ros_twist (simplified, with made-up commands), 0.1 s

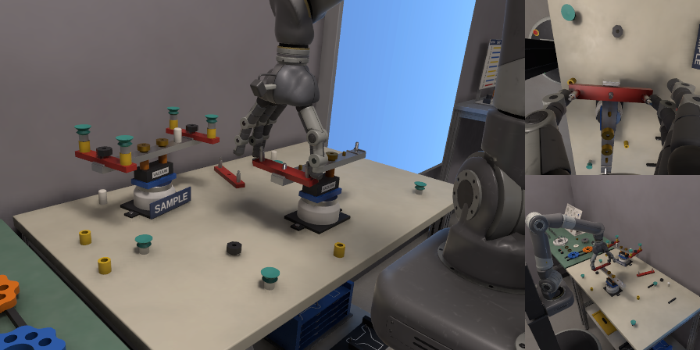R 451 19 174, 0 1 -100, 100 2 0, 127, tips 0 -79 177, 30 94 176, 0 72 179, -30 94 176. Base. Camera -74 634 428, 64 -68 -34, -71 -70 6

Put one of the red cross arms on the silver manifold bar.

twist: {linear: {x: 0.000, y: 0.000, z: 0.000}, angular: {x: 0.00, y: 0.00, z: 0.00}}
gripper: {position: 0.150}
thumb: {thumb_x: 0.000, thumb_y: -0.044, thumb_z: -0.013}
index: {index_x: 0.000, index_y: -0.009, index_z: 0.001}
middle: {middle_x: 0.000, middle_y: 0.066, middle_z: -0.012}
ring: {ring_x: 0.000, ring_y: 0.000, ring_z: 0.000}
cmd_vel: {linear: {x: 0.000, y: 0.000}, angular: {z: 0.00}}
